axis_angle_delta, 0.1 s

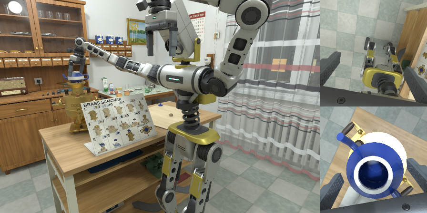R 380 -682 400, 20 -22 -96, -74 -67 0, 110. L 307 148 528, 0 0 -100, 0 -100 0, 110. Base. Camera 717 672 524, -59 -76 -27, -79 61 -1

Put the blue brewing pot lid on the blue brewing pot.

right position: -0.3 -0.1 3.4; rotation: -0.10 -0.06 -0.99 3.3
left position: 0.0 0.0 0.0
base: 0.0 0.0 0.0
